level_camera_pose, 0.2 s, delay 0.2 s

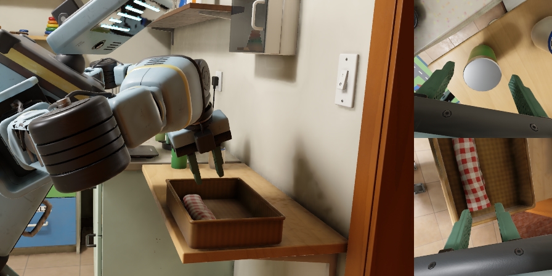R 15 235 885, 23 91 34, 92 -32 24, 36. L -75 293 1500, 1 100 0, 86 0 -51, 83. Base. Camera 381, 1 18 98, 100 -5 0
R504559471523591534592468524036 L481573625501600500586500449083 B500500500

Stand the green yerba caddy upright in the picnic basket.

L481580625501600500586499449083
